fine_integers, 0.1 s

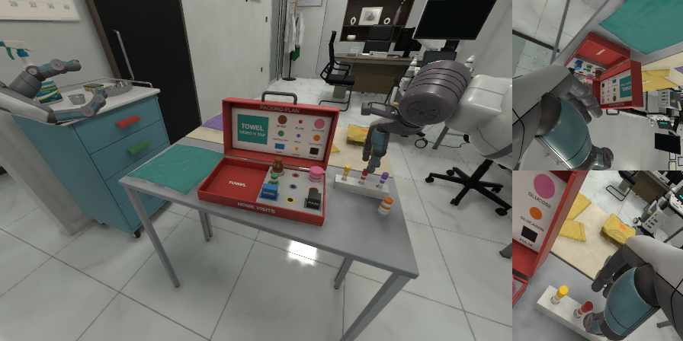R 718 -394 118, 0 0 -100, 91 -42 0, 36, tips 22 29 153, 30 86 155, 6 86 154. L 779 318 337, 62 -73 27, 31 55 77, 52, tips 21 -22 153, 30 -94 155, 6 -94 154. Base. Head -6 36. Camera 266 -9 441, 80 -9 -59, -11 -99 0
71822,-39350,11751,26414,16949,-21,3625,2182,2934,15341,2960,8593,15493,557,8605,15447,77884,31800,33676,10123,8037,583,5153,2136,-2189,15302,2969,-9365,15459,598,-9400,15423,0,0,0,-1059,6296

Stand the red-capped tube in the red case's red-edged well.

71823,-39288,11551,26413,16943,-10,3506,2175,3140,15340,2958,8352,15495,559,8408,15445,77889,31780,33668,10124,8038,582,5197,2162,-2211,15309,2965,-9385,15462,597,-9418,15429,1,-17,1,-1061,6297
